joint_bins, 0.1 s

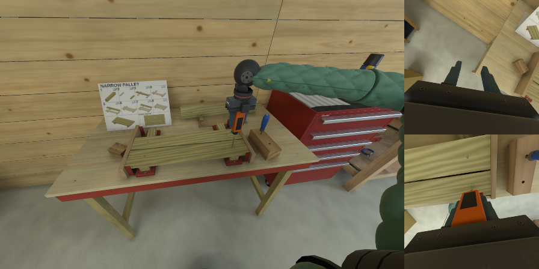R joints 102 59 -93 126 -82 92 62, 607 -240 214, 2 0 -100, 9 -100 1, 42. L joints 92 109 -72 129 -99 80 41, 499 661 303, 51 18 -84, 34 -94 1, 46. Torso joints 603. Base. Head -9 39. Camera 139 -10 553, 77 -12 -63, -16 -99 0

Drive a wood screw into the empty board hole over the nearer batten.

128 128 128 128 128 128 128 74 128 128 128 128 128 128 128 106 128 128 128 128 128 128
